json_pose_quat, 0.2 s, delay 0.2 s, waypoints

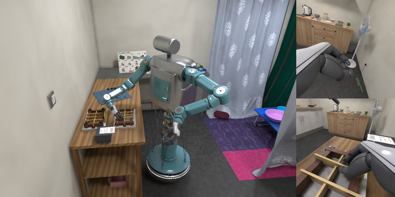R 420 -184 52, -48 38 -79, 56 82 6, 1, tips 15 38 123, 21 55 125, 5 54 125. L 506 423 221, 78 -25 -57, -31 -95 0, 13, tips 15 -33 124, 21 -61 125, 4 -61 125. Base. Camera 1194 1092 1020, -57 -68 -47, -76 65 -1
{"right": {"position": [0.420, -0.184, 0.052], "rotation": [0.301, -0.271, -0.906, -0.122], "gripper": 0.001, "thumb": [0.015, 0.038, 0.123], "index": [0.021, 0.055, 0.125], "middle": [0.005, 0.054, 0.125]}, "left": {"position": [0.506, 0.423, 0.221], "rotation": [0.074, 0.876, -0.137, 0.457], "gripper": 0.013, "thumb": [0.015, -0.033, 0.124], "index": [0.021, -0.061, 0.125], "middle": [0.004, -0.061, 0.125]}, "base": [0.000, 0.000, 0.000]}

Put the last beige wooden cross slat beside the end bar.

{"right": {"position": [0.419, -0.184, 0.054], "rotation": [0.288, -0.271, -0.910, -0.120], "gripper": 0.000, "thumb": [0.015, 0.050, 0.119], "index": [0.021, 0.045, 0.121], "middle": [0.005, 0.049, 0.122]}, "left": {"position": [0.505, 0.423, 0.221], "rotation": [0.075, 0.876, -0.138, 0.455], "middle": [0.004, -0.060, 0.125]}}
